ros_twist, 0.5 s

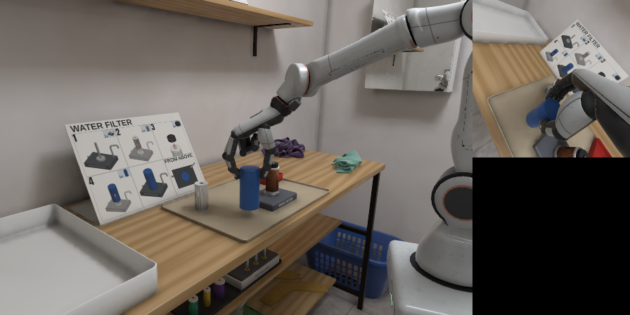R 570 -76 959, -1 -1 -100, 98 19 -1, 49, tips 22 31 176, 34 101 178, 9 102 177, -14 61 80, -31 59 73. Base. Camera 283 806 1240, 34 -91 -25, -94 -35 2

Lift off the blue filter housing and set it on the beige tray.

twist: {linear: {x: -0.002, y: 0.000, z: -0.056}, angular: {x: 0.01, y: 0.02, z: 0.00}}
gripper: {position: 0.034}
thumb: {thumb_x: 0.000, thumb_y: 0.000, thumb_z: 0.000}
index: {index_x: 0.000, index_y: 0.000, index_z: 0.000}
middle: {middle_x: 0.000, middle_y: 0.000, middle_z: 0.000}
ring: {ring_x: 0.000, ring_y: 0.000, ring_z: 0.000}
little: {little_x: 0.000, little_y: 0.000, little_z: 0.000}
cmd_vel: {linear: {x: 0.000, y: 0.000}, angular: {z: 0.000}}
